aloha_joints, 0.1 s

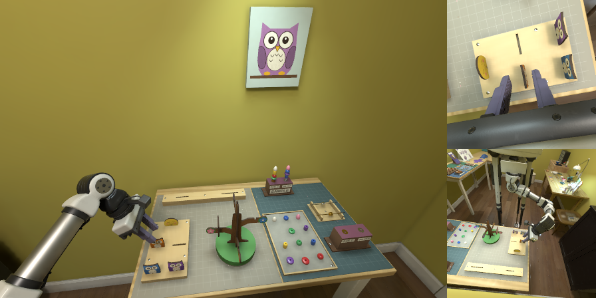R joints -69 73 75 106 78 98 64, 684 59 83, -9 -44 -89, -98 21 -1, 33. Torso joints 591. Base. Camera 255 -29 606, 82 -28 -50, -32 -95 0
[-1.206, 1.279, 1.306, 1.849, 1.358, 1.706, 1.116, 0.30, 0.591, 0.000, 0.000, 0.000]

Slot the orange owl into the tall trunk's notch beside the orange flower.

[-1.209, 1.273, 1.314, 1.854, 1.367, 1.701, 1.117, 0.30, 0.591, 0.000, 0.000, 0.000]
